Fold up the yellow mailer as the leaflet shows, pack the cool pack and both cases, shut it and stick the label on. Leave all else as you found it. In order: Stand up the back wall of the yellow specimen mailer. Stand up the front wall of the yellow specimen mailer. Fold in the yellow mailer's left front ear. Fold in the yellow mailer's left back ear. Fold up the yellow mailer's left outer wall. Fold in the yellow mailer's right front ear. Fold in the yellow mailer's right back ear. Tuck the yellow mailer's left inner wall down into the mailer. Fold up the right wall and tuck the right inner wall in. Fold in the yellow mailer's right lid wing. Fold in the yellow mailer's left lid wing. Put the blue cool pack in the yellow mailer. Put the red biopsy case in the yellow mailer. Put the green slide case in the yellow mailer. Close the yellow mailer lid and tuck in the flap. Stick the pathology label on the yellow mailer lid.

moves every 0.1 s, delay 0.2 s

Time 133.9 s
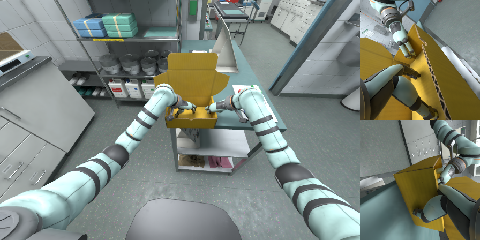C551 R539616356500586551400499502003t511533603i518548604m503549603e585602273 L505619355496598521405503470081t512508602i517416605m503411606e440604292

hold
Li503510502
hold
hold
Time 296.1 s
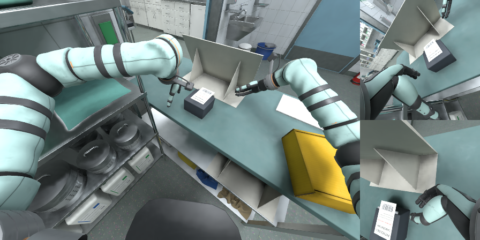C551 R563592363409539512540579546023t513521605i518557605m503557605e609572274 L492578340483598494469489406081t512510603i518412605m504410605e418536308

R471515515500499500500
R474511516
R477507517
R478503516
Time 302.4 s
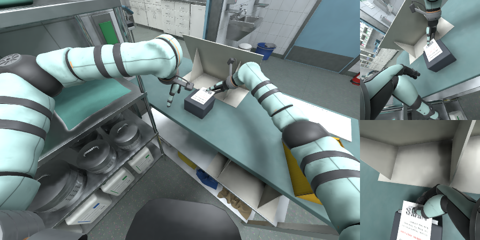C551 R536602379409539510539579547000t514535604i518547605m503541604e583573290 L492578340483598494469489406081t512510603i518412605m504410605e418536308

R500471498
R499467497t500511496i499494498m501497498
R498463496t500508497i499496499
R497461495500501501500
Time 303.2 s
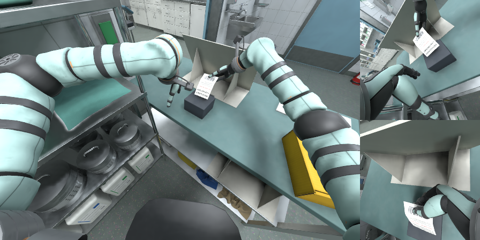C551 R534579377408538514540581544000t513535604i517546605m504543604e587564291 L492578339483598494469489406081t512510603i518412605m504410605e418536308

R494485488494510507500t501512495i500493497m500496498
R497494495498503503500
Rt501510496i499495498
Rt500508497i499496498m500497498
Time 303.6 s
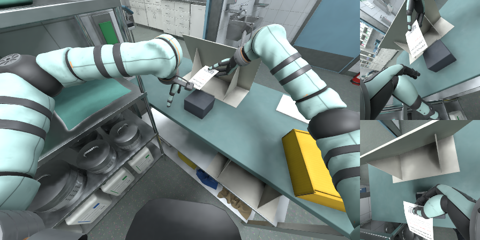C551 R531568372409529529536589526000t513536604i518545605m504543604e592561289 L492578339483598494469489406081t512510603i518412605m504410605e418536308

R500499499
Ri500496499
hold
hold
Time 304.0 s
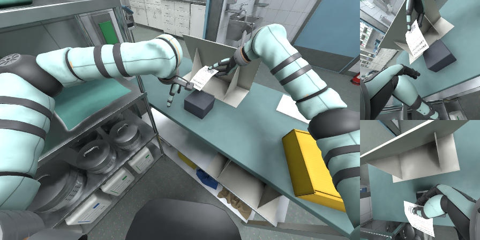C551 R531568371408528528536590526000t513536604i517546604m503543604e592561289 L492578339483598494469489406081t512510603i518412605m504410605e418536308

hold
B500500497
B500501489
B499502479
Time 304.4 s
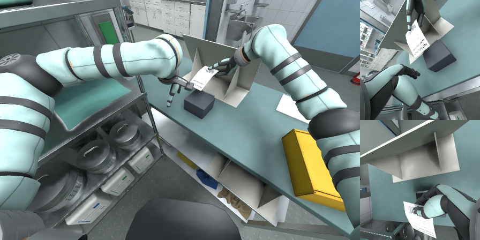C551 R531568371408528528536590526000t513536604i518546605m503543604e592561289 L492578339483598494469489406081t512510603i518412605m504410605e418536308

B499503469
B499505460
B499506451
B499506443
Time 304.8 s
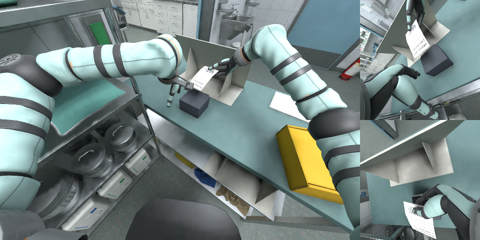C551 R531568371408528528536590526000t513536604i518546605m503543604e592561289 L492578339483598494469489406081t512510603i518412605m504410605e418536308

B499506436
B499507431
B499508427
B498508423
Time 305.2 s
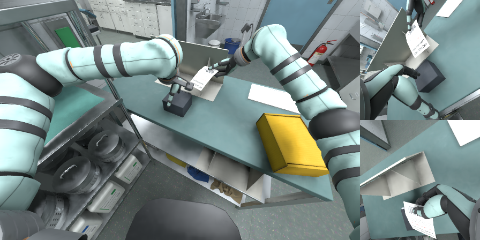C551 R531568371408528528536590526000t513536604i518546605m503543604e592561289 L492578339483598494469489406081t512510603i518412605m504410605e418536308

B498508421
B499508421
B499508421
B498508423
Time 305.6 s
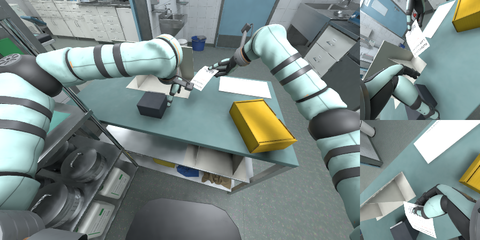C551 R531568371408528528536590526000t513536604i518546605m503543604e592561289 L492578339483598494469489406081t512510603i518412605m504410605e418536308

B498508426
B499507431
B499507437
B499506443
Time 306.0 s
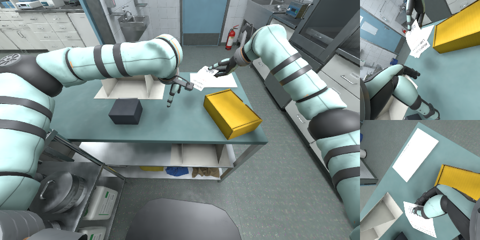C551 R531568371408528528535590526000t513536604i518546605m503543604e592561289 L492578339483598494469489406081t512510603i518412605m504410605e418536308

Rt501507497m500496498 B499505450
B499504460
B499503470
B500502479
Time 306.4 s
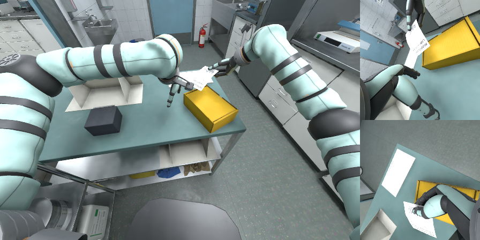C551 R531568371408528528536590526000t513535604i518546605m503543604e592561289 L492578339483598494469489406081t512510603i518412605m504410605e418536308

B500501488
hold
hold
hold
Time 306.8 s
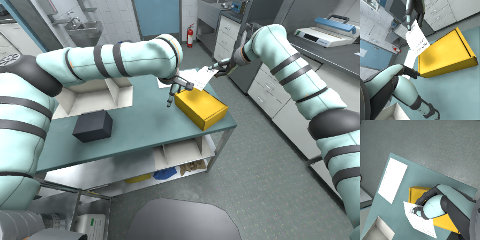C551 R531568371408528528536590526000t513535604i518545605m503542604e592561289 L492578339483598494469489406081t512510603i518412605m504410605e418536308

hold
hold
hold
hold
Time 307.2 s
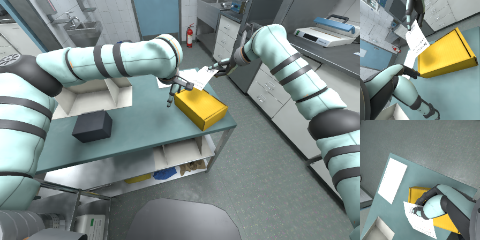C551 R531568371408528528536590526000t513535604i518545605m503542604e592561289 L492578339483598494469489406081t512510603i518412605m504410605e418536308

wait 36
Rt500508498i499495498m501496498
hold
hold
hold
hold
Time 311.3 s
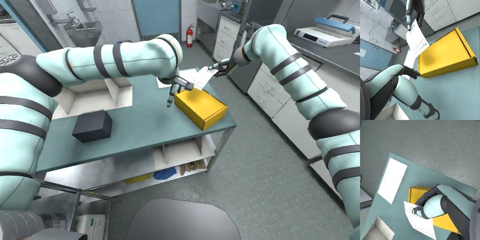C551 R531568371408528528536590526000t513535605i517545605m503542604e592561289 L492578339483598494469489406081t512510603i518412605m504410605e418536308

hold
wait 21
R496512497503501501500
R492526496506502501500
R491531496507503501500
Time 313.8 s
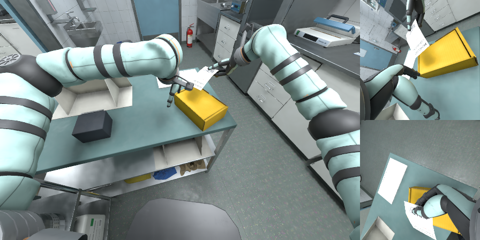C551 R531568371408528529535590526000t513535605i517545605m504542604e592561289 L492578339483598494469489406081t512510603i518412605m504410605e418536308

R492530497506503502500
R493526497505502502500
R495522497504501501500 L502500500
R497517497 L513510504500502500500
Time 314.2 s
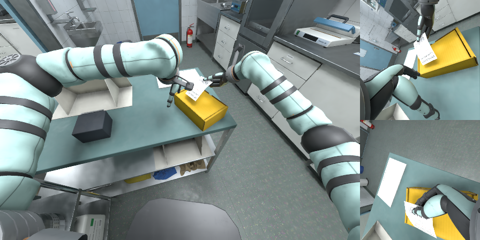C551 R527582371409523535535588533000t513535605i517545605m504542604e593572285 L492578339483598494469489406081t512510603i518412605m504410605e418536308

R499513498502500498500 L524521509500504500500
R501511500504500494500 L528526512501504500500
R501509501507500491500 L526526513501503500500
R500504499505500493500 L520525511
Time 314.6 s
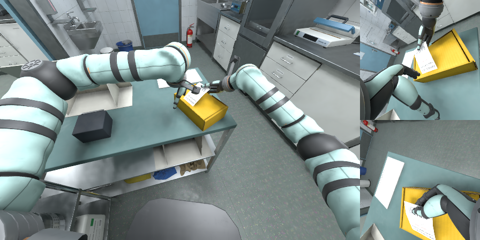C551 R526590370410523536537585537000t513535605i517545605m504542604e593578283 L499584343482598494466488407081t512510603i518412605m504410605e423540310

L514523510
L507521506
L501516501
L499509499
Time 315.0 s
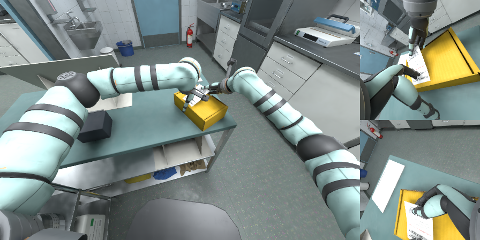C551 R527592370412528537543580542000t513535605i517545605m504542604e593579283 L507596348482598495464488408081t512510603i518412605m504410605e432548312

hold
Lm500501501
hold
Ri501497498 L499503499
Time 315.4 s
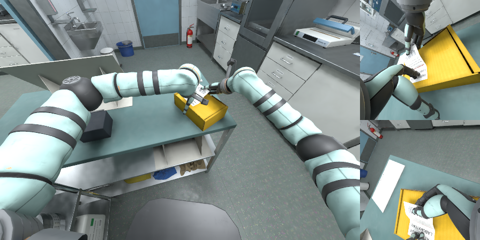C551 R527592371412528537543580542000t513535605i517545605m504542604e593579283 L507598349483598497464491407081t512510603i518412604m503409604e433551313

Li500498499
R500499500
R501499501 Lm501501502
Li501497499
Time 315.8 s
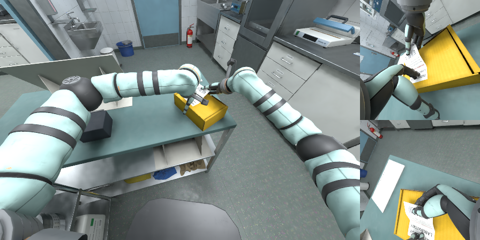C551 R527592371412528537543580542000t513535605i518545604m504542604e593579283 L507598349483598497463491407081t512510603i517412605m503410604e433551312

R500498500t501509497
Rt501511496i499496499
Rt501512495i499495498m500495497
Rt501506498i500497499m500497499 Li500501500m501502501
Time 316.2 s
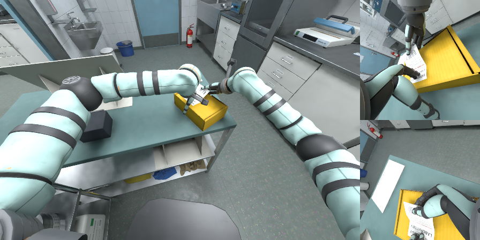C551 R527592371412528537543580542000t513535605i518545604m504542604e593579283 L507598349483599497463491407081t512510603i518411604m503410605e433551313

Rt500499500i501500500m500499500
Rt500499500i501501500m500501500
Rt500498500i500502500m500502500 Li500498499
Rt500498500i500503500m500503500 Lm502502501
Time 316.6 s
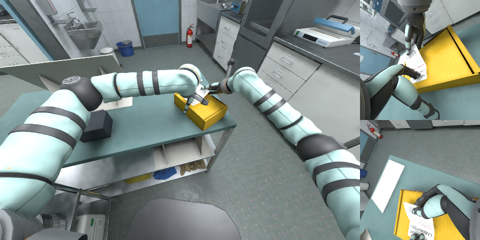C551 R527592371412528537543580542000t513534605i518545604m503543604e593579283 L507598349483599498463491407081t512510603i518413605m503410605e433551313

Rt500497500i500503500m500503500 Li500496498
Rt500492500i500508501m500510501 Li500495498
Rm500511501
Ri499505501m501511501 Li500495498
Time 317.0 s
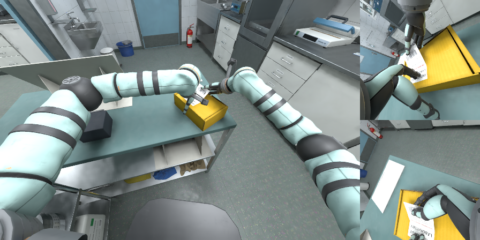C551 R527592371412528537543580541003t513531605i518548604m503546604e593579283 L507598349483599498464491407081t512510603i518414605m503410605e433551312

Ri499501500m501508501 Li500495498
Rm501503501 Li500495498
Rm500498500 Li500498499
Rm500496500 Li500499500
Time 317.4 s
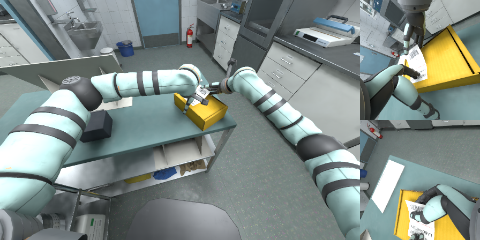C551 R527592371412528537543580541018t513525605i518554605m504558605e593579283 L507598349483598498464491407081t512510603i518411604m503410605e433551312

Li500501500
Li500499500
hold
Ri500501501 Lm501503501
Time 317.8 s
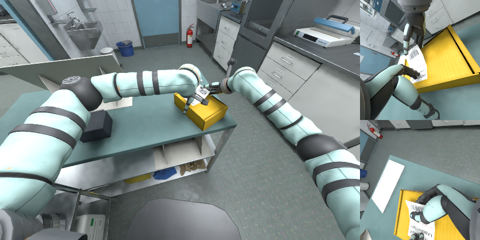C551 R527592371412528537543580541017t513525605i517554605m504555605e593579283 L507598349483598498464491407081t512510603i518411604m503410605e433551312

hold
hold
R505498503i501501500
R510498507 Lm502503502
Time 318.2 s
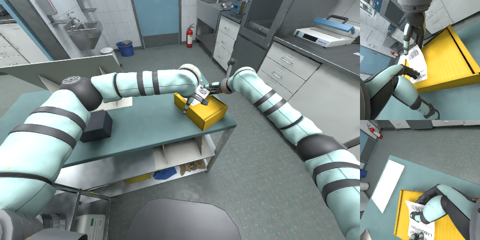C551 R527592371412528537543580541017t513525605i517554606m504554605e593579283 L507598349483598497464491407081t512510603i518410604m503410605e433551312

R512498508
R512497507
R513494507i499499500
R515491507
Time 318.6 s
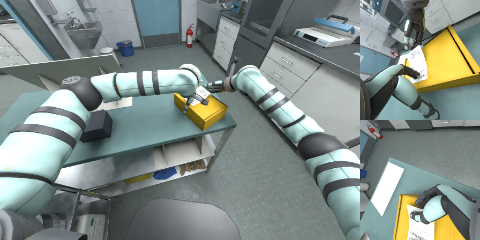C551 R531592374412528537543580542017t513525605i518555606m504554605e593578283 L507598349483599498464491407081t512510603i518410604m504410605e433551312

R518486507
R519483505 Lm501503501
R512489503
R503495501
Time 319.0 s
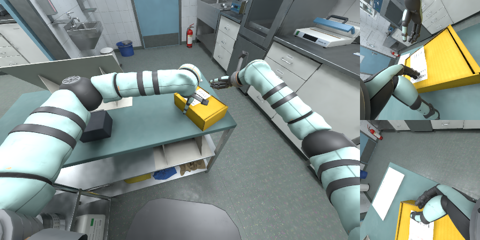C551 R539587377412528537543580541017t513525605i517554606m504554605e595575284 L507598349483599498464491407081t512510603i518410604m504410605e433551312

hold
hold
hold
hold
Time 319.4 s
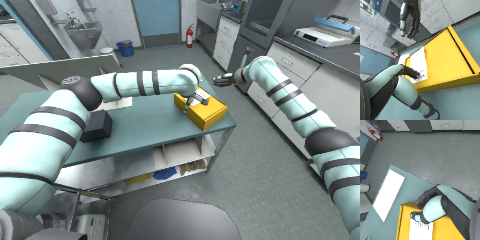C551 R541586378412528537543580541017t513525605i517554606m504554605e596574284 L507598349483598498464491407081t512510603i518410604m503410605e433551312

hold
hold
hold
hold
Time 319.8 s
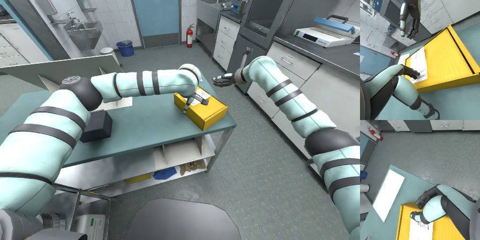C551 R541586378412528537543580541017t513525605i517554606m504554605e596574284 L507598349483598498464491407081t512510603i518410604m503410605e433551312

hold
hold
hold
hold
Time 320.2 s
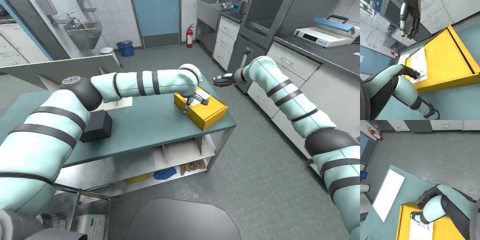C551 R541586378412528537543580541017t513525605i517554606m504554605e596574284 L507598349483598498464491407081t512510603i518410604m503410605e433551312

hold
hold
hold
Lm502503501
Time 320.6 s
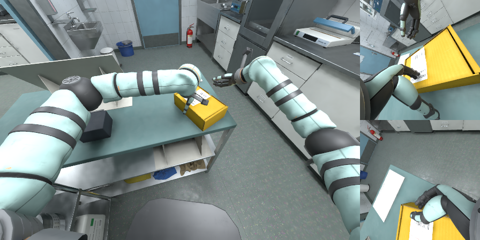C551 R541586378412528537543580541017t513525605i517554606m504554605e596574284 L507598349483598498464491407081t512510603i518410604m503410605e433551312

hold
hold
hold
hold
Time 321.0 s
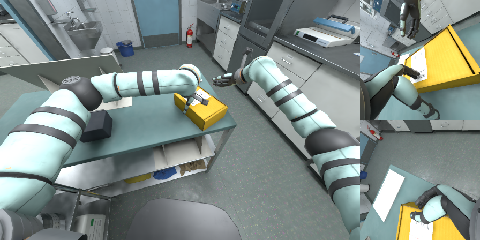C551 R541586378412528537543580541017t513525605i517554606m504554605e596574284 L507598349483598498464491407081t512510603i518410604m504410605e433551312

hold
hold
hold
hold
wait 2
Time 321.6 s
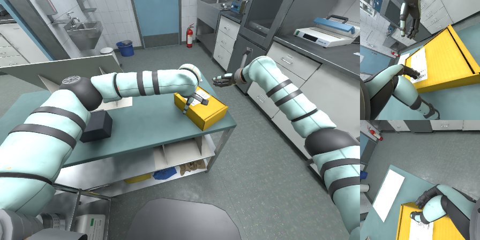C551 R541586378412528537543580541017t513525605i517554606m504554605e596574284 L507598349483598498464491407081t512510603i518410604m504410605e433551312

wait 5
R503497499 L499502499
R517489499501499499500t500494500i500506500m500505500 L500498499
R532481499503498497500t500489500i500511500m500511500 L502493500m501503501
R535480494507495491500t500484500i500516500m500516500 L509492505
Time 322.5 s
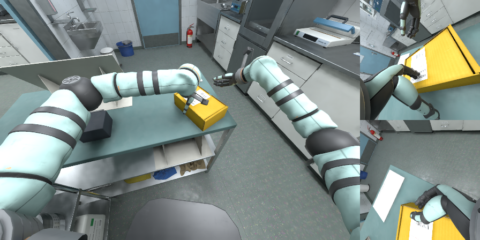C551 R542585377412528537543580542017t513524605i517554606m504554605e596573284 L507598349483598497464491407081t512510603i518410604m504410605e433551312

R532482489510491486500t500482500i500518500m500518500 L515495509m499499500
R527484488512489483500t500481500i500518500m500518500 L512503507m499498499
R524485488513489483500t500482499i500518499m500518500 L506509504
R523486488512490483500t500486498i500513498m500514499 L501507501
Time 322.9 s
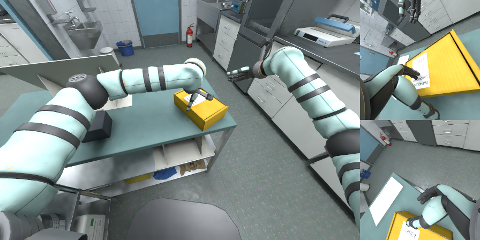C551 R557578374413538532550567555053t513507605i517573606m504573606e603569279 L511597351482598495464489407081t512510603i518410604m504412606e437550312

R523487488512490483500 L499503499m500497500
R524487489512489483500 L500497501
R522488490511490484500 L503491503m500497500
R513492493507494490500 L509492507
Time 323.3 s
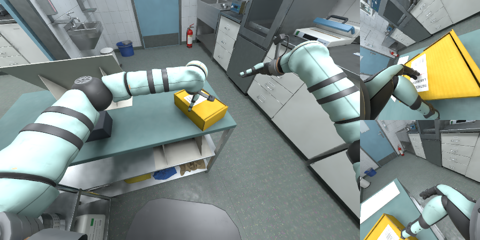C551 R568572370421554528554541574081t512491604i517586605m504589605e611567274 L513598353482598496464490407081t512510603i518410604m503412605e439552313

L513497509
R499498498 L510505506m500501500
L504510503
L500507501
